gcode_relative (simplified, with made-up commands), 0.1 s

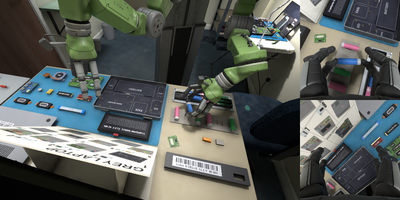R 334 -518 1027, 17 -21 -96, -94 -34 -9, 126, tips 18 -74 147, 18 74 147, -18 74 147, -18 -74 147. L 406 -154 884, -10 -57 -82, -99 17 1, 73, tips 18 45 147, 18 -44 147, -18 -39 148, -18 37 148. Base. Camera 709 -392 1337, -63 15 -76, 23 97 1

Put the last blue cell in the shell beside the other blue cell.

T1 G91 G1 X-0.6 Y0.3 Z0.3
T2 G91 G1 X-8.1 Y6.2 Z0.0 A0.3 B0.2 C6.8 S73.3
